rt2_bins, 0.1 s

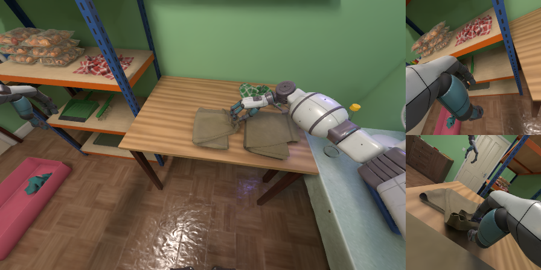R 777 -193 819, 2 39 -92, 5 92 39, 12, tips 22 46 151, 30 76 153, 6 80 153. L 600 585 999, 0 0 -100, -96 -28 -1, 60, tips 22 -17 153, 30 -98 154, 6 -98 155. Base. Head 0 52. Camera 211 0 1385, 62 0 -78, 0 -100 0

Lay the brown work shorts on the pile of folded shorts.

0 128 123 129 121 128 128 251 128 126 128 128 129 128 128 128 128 128 128 128 128 128 128 127 128 128 128 128 128 128 128 128 128 128 128 128 128 128
